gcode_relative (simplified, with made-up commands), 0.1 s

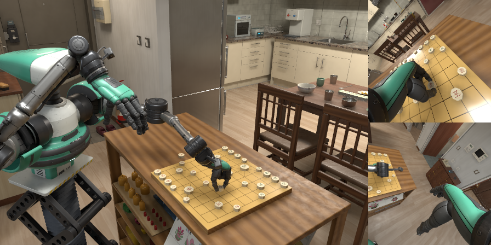R 466 -171 428, 0 0 -100, 100 0 0, 96, tips 15 -12 123, 21 106 124, 4 106 125, -13 107 122, -28 104 102. L 658 136 68, 1 -1 -100, -59 -81 1, 10, tips 16 -28 124, 15 -62 125, 6 -45 63, -10 -42 56, -22 -42 51. Base. Camera 892 -798 751, -35 85 -40, 93 37 -2

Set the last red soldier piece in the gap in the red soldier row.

T2 G91 G1 X0.7 Y-0.4 Z-6.8 A0.0 B0.0 C0.0 S0.0
